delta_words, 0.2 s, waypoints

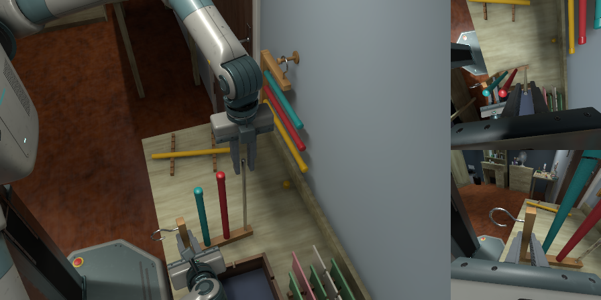R -162 916 521, -33 44 83, 93 0 36, 19. L 4 708 591, 0 100 -2, 96 0 26, 24. Base. Camera 1029, -4 74 67, 100 6 0

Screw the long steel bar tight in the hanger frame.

R down 1 tipaway 0 close 19 L up 3 tipaway 1 tipleft 1 B500500500
